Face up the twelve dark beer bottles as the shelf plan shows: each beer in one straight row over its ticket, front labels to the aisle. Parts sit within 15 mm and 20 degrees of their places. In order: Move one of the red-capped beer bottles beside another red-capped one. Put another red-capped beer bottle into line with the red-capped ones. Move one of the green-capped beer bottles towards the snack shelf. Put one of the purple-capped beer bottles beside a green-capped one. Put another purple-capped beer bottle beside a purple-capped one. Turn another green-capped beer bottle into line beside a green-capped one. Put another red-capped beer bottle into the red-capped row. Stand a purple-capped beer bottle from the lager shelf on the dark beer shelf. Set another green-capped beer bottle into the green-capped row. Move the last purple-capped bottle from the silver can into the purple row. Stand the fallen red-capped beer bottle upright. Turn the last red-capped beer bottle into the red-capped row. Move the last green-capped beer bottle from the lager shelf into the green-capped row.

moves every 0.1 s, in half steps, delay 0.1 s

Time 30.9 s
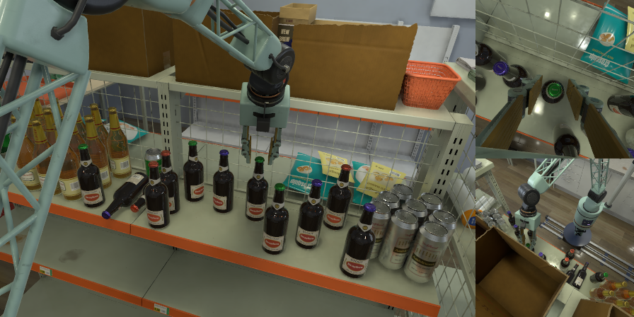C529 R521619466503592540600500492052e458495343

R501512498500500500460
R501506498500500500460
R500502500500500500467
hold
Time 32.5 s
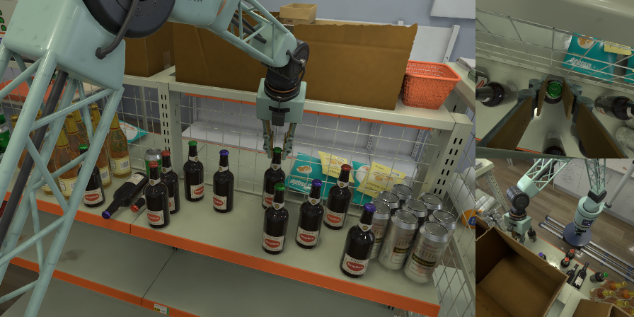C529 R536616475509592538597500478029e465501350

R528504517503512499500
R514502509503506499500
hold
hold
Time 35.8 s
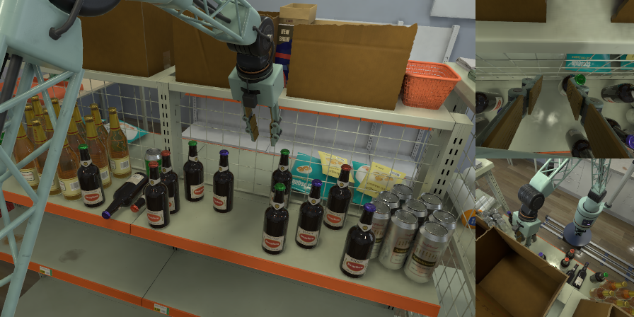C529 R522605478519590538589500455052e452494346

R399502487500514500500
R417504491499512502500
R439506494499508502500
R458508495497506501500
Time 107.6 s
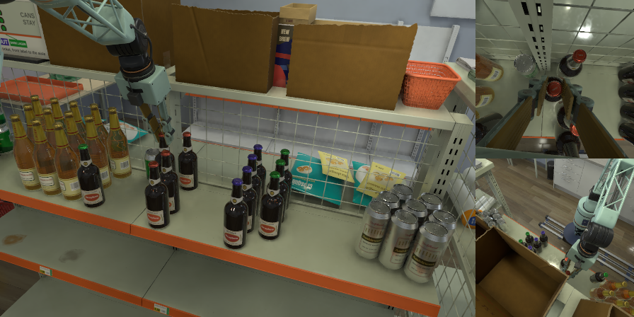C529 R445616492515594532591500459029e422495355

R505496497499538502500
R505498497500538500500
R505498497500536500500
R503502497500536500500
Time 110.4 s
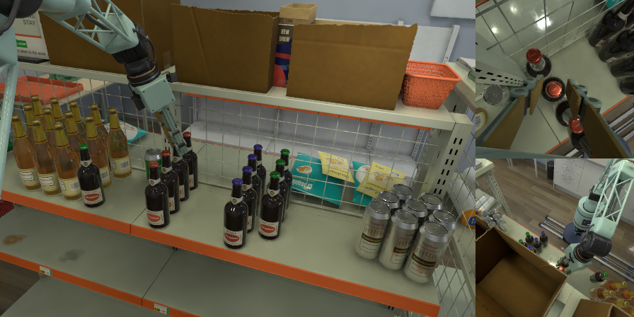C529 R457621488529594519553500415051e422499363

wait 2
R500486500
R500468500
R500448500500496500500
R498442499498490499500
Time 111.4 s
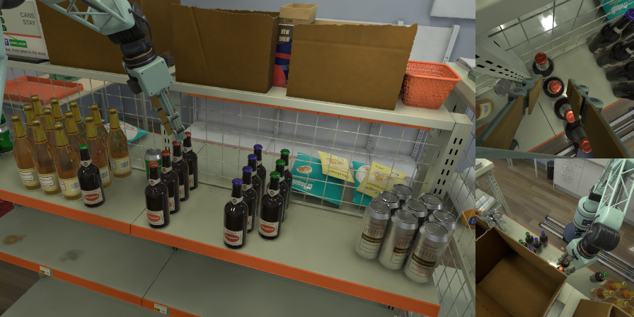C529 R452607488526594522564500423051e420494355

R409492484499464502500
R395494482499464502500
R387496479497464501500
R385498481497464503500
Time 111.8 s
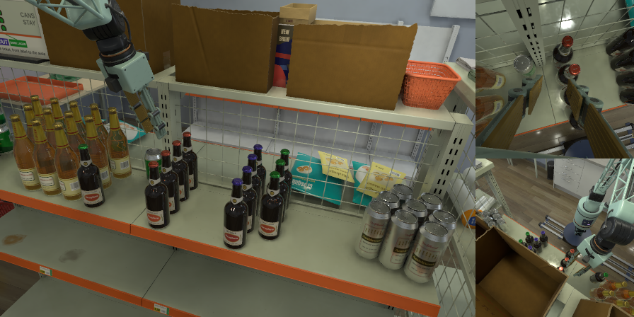C529 R436605485521594527579500439051e416491350

R385500479497464503500
R385498479499464504500
R385500479499464504500
R389500480496464505500
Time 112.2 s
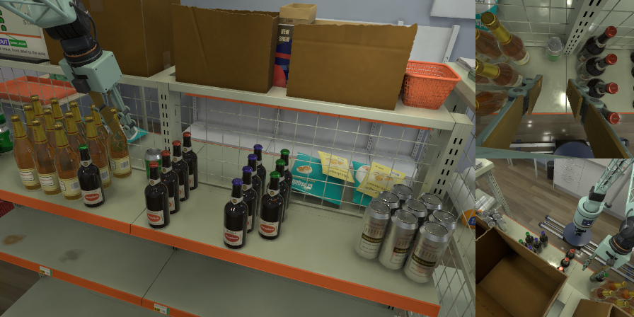C529 R412605481515594531592498461051e409488344

R400504483496468505500
R416504486496474505500
R437506488499480504500
R456508493499486504500
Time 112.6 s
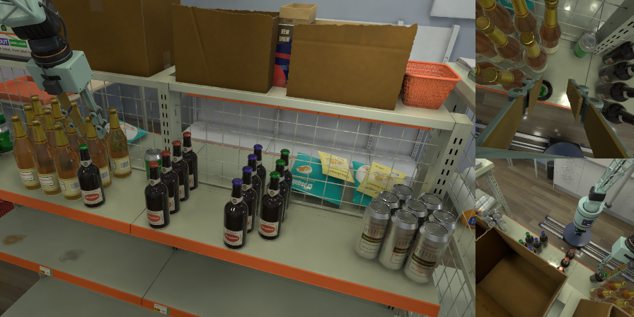C529 R390606478507595532599498484051e403487341

R476506495499492504500
hold
hold
hold
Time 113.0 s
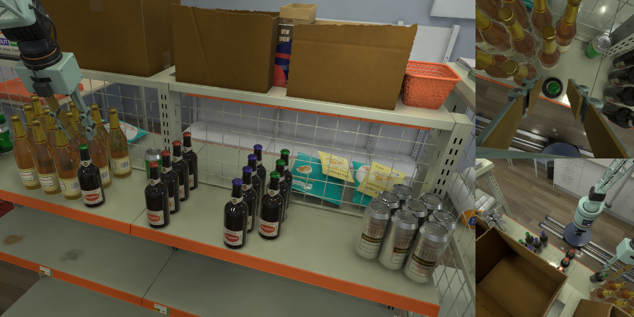C529 R386607477504595532599499489051e402488341

hold
R500520500
R499540502
R501556503
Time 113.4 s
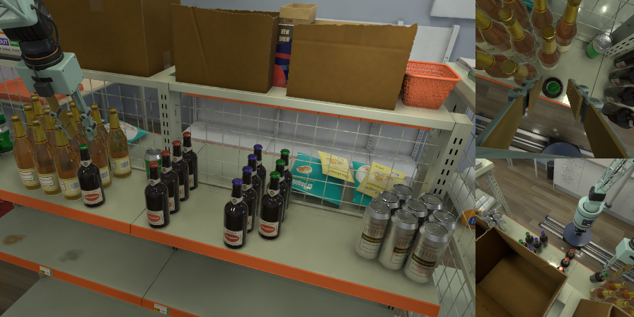C529 R386609477504595531599500489051e402488342

R500556500
R500546500
R500534500500500500460
R501516498500500500460
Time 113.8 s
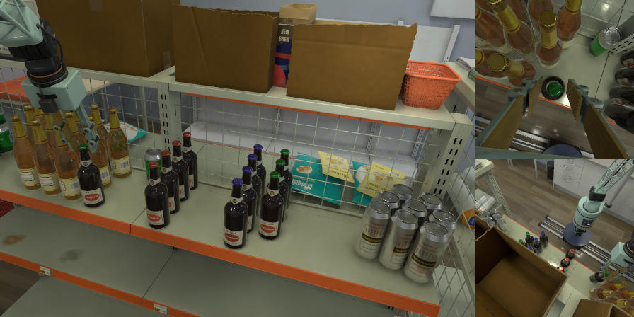C529 R386619477504595531599500489051e402490345

R500506500500500500460
R500502500500500500463
R500502500
hold
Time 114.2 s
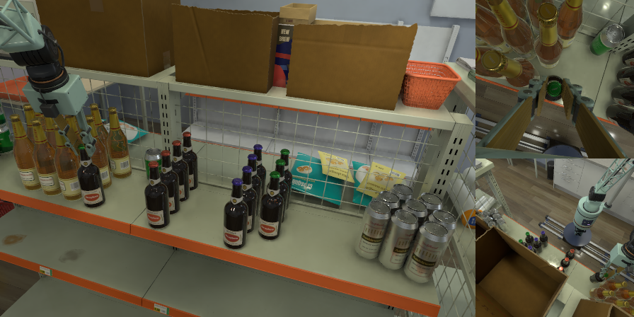C529 R386621477504595531599500489029e402490346

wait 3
R500492500
R500478500
R500450500
R500422500502502501500
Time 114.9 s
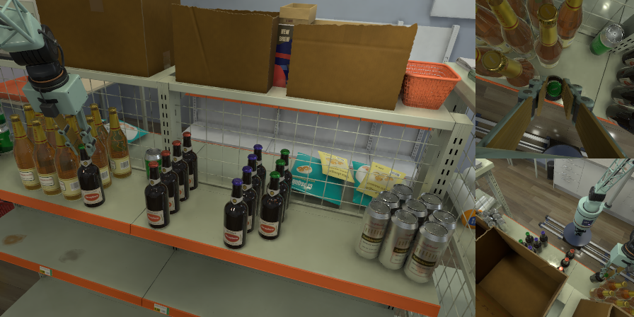C529 R386620477504595531599500489028e402490345

R500394500502504501500
R502384501502506501500
R509380497502506501500
R521384494504508501500
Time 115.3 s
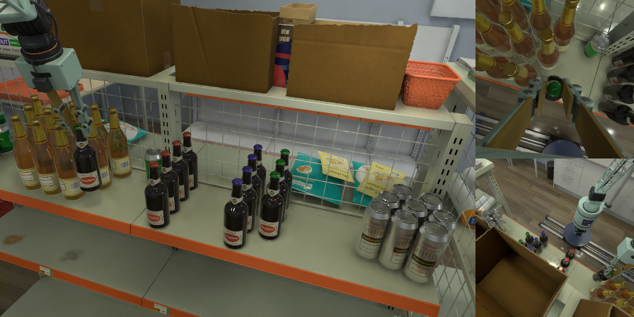C529 R386598477505595530599499486029e403487339

R538388487504508501500
R549394484504508501500
R563406480502508501500
R575418475503508499500
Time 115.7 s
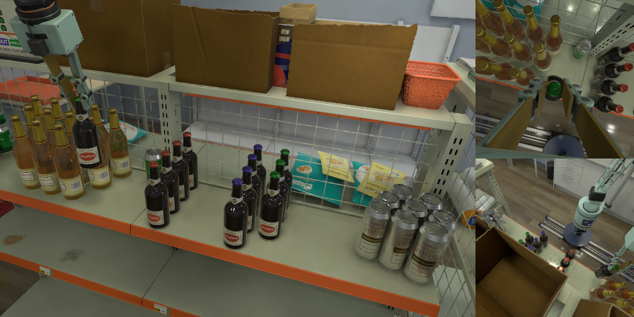C529 R393579475506595530598500481028e406484333

R591432470503508499500
R601444465503510499500
R608460463501510498500
R606472462499510496500
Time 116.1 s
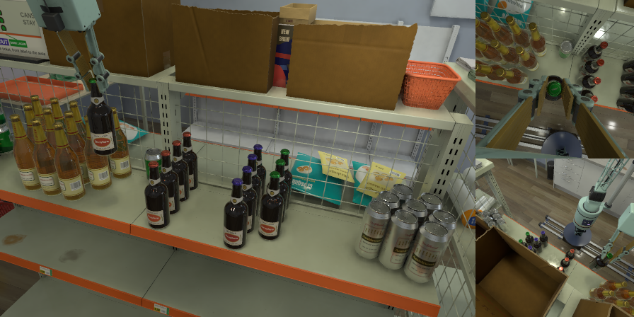C529 R410565469506595531597501476028e411481324

R604480463499510496500
R604486461499510497500
R606490462499508497500
R608492465499508497500
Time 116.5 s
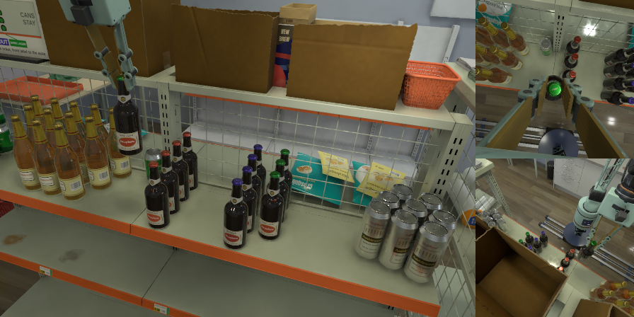C529 R431561460508595530595501470028e417479317

R606494464499510496500
R606498464499510496500
R604496461499510496500
R604494461499510497500
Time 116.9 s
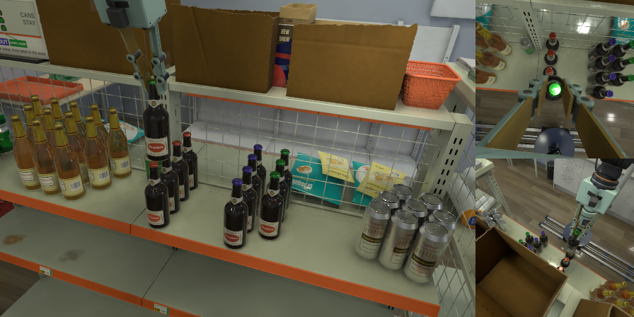C529 R453561453510595530594502465028e421478311

R604496461499510497500
R604498463499510497500
R606498462497510495500
R604496463497508495500
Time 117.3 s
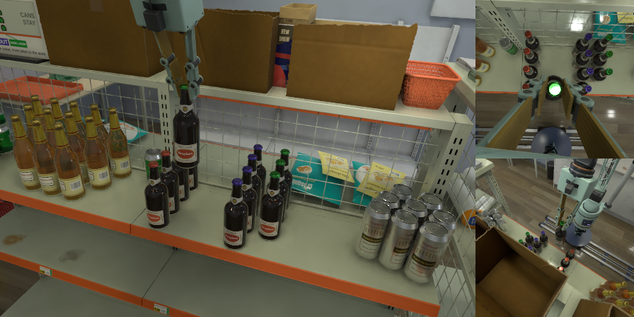C529 R477561444511595530591502458028e427477308

R604496463499508497500
R604496463501510498500
R606498464499510496500
R604498463497510495500
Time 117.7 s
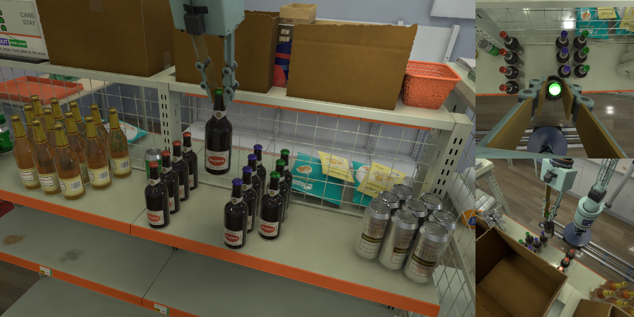C529 R498561436513595529588502453028e432478308

R594498467497510495500
R582500471499510497500
R566504477501510496500
R556518482499510496500
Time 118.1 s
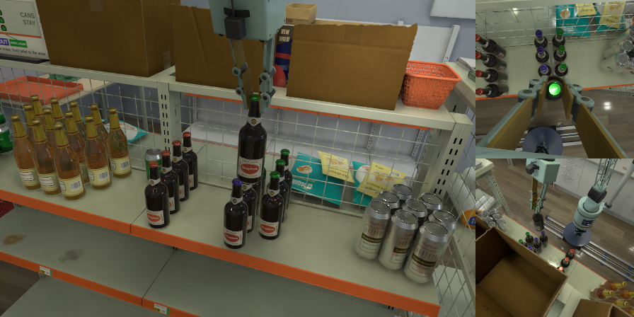C529 R515561430515595527586501449028e436479309

R541552483499508497500
R528590490498508499500
R514612494500508500500
R503614497499508497500
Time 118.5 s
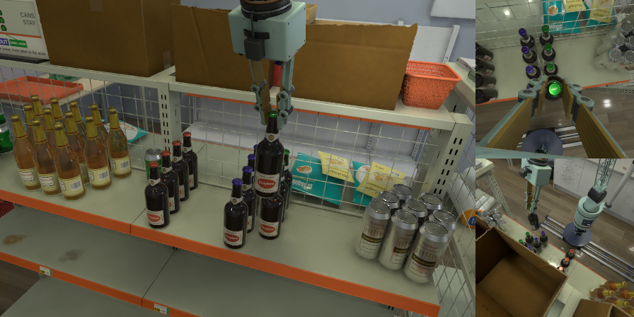C529 R525572426517595527583501444028e439479310

R496614499498508499500
R496614501497508501500
R496608499497508501500
R496598499497508501500
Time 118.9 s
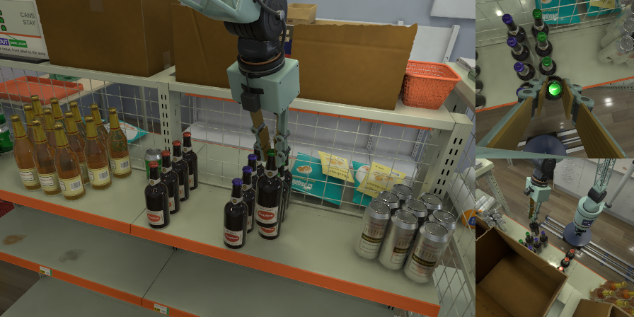C529 R525599426520594526579500438028e443481315

R496580499497508501500
R498562499
R498536499497504501500
R498518499
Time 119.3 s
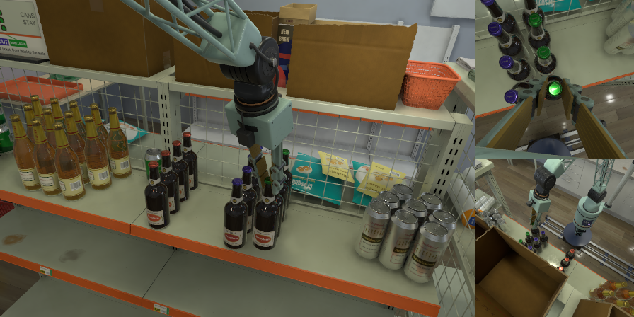C529 R525615426521595525576500435028e445483319

R498506499499502502500
hold
hold
hold
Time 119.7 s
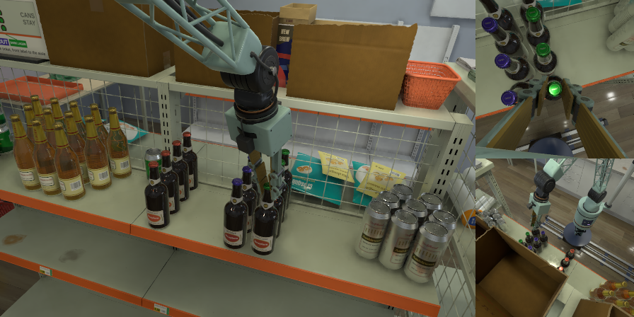C529 R525618426520595524575501434028e446483321

hold
R499500502
R499502504
R501504504
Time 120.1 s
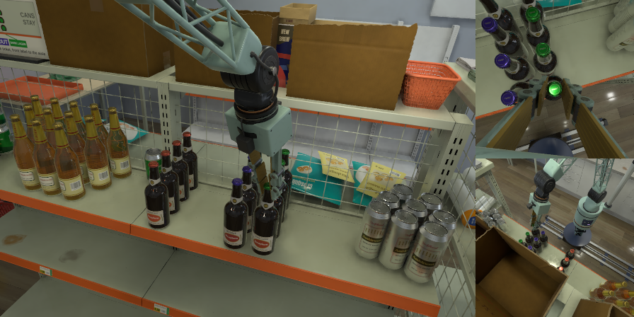C529 R525618426521595524575500434028e446483321

R501504504
R503504505
R501504504
R499502502
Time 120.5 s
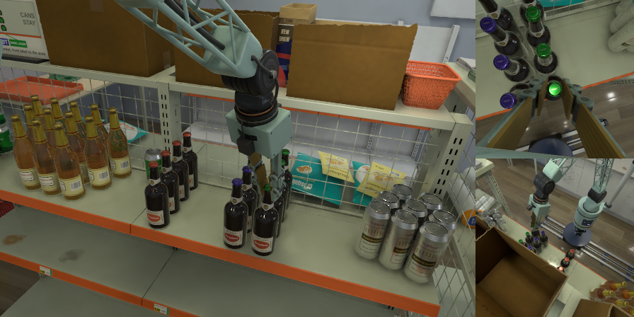C529 R525620427521595524575500434028e447484322

R499506502500500500523
R500506500
hold
hold
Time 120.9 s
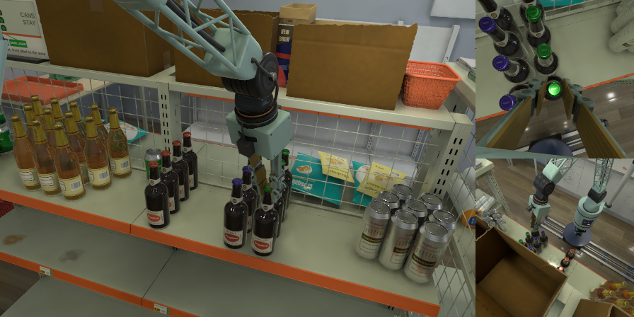C529 R526621428521595524575500434036e448484323

hold
hold
R500500500
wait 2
R500484500
R500466500
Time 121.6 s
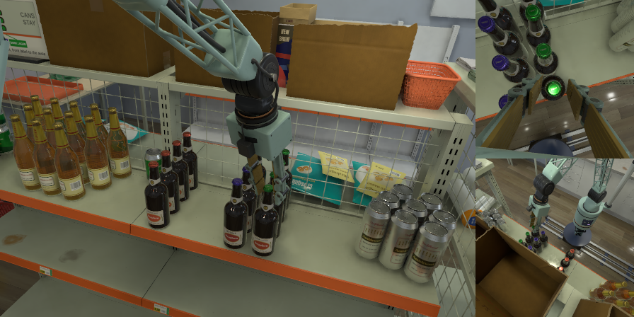C529 R526620428521595524575500434052e448484323

R500438500
R498420499501498498500
R489410495501496498500
R475416486500494500500
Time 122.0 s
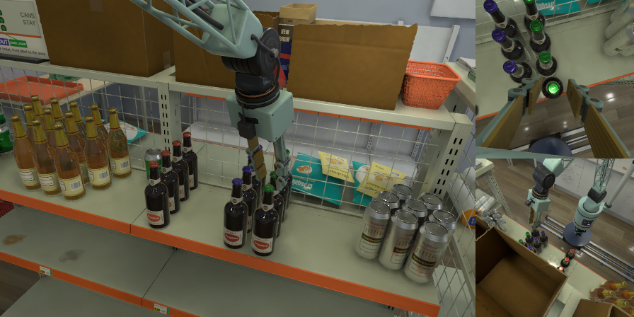C529 R525608428521595524575500434052e445483319

R462432480500492500500
R448448471500492500500
R430464463500492500500
R419476458500492500500
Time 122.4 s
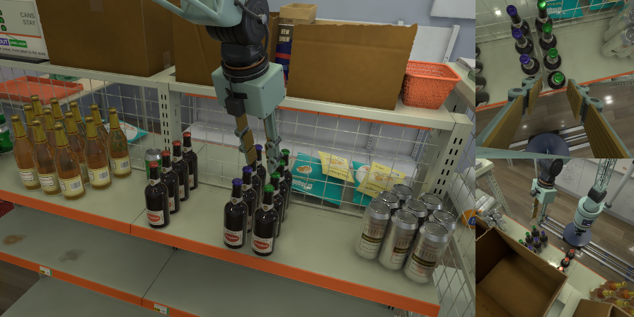C529 R514594422521594526579500439052e434478306

R414486454502492501500
R416494455499492502500
R425498458499492502500
R439502466499492504500
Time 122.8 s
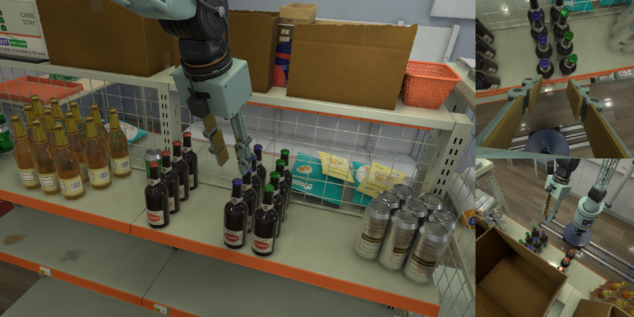C529 R499592414521594528582499443052e426475295

R454506473499494504500
R467508484
R482506492
R495502496
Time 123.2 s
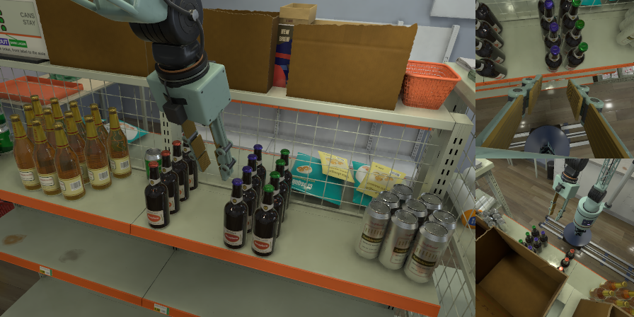C529 R490593409520594529584500445052e420474287

hold
hold
hold
hold
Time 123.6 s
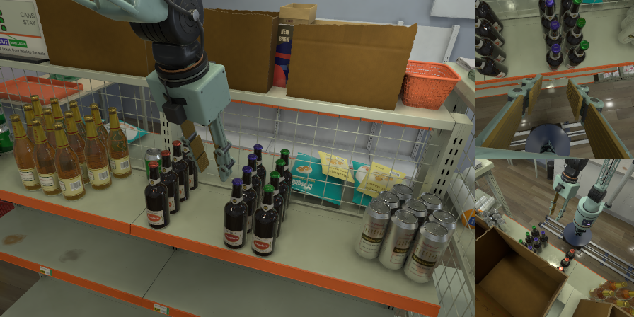C529 R490593409519594529584500445052e420474287

hold
hold
hold
hold
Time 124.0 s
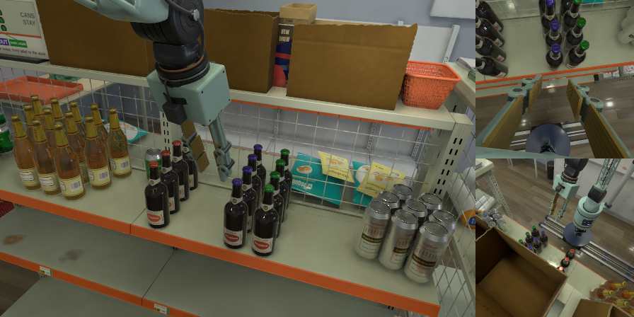C529 R490593409518594529584500445052e420474287

hold
hold
hold
hold
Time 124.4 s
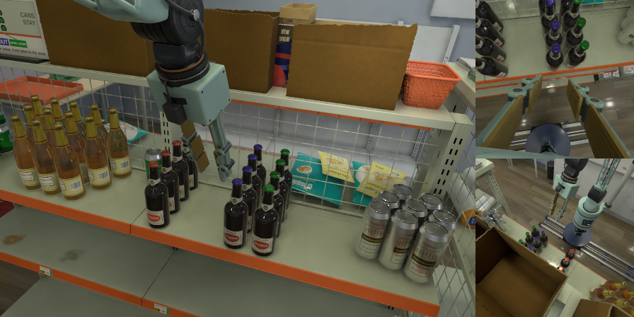C529 R490593409518594529584500445052e420474287

done
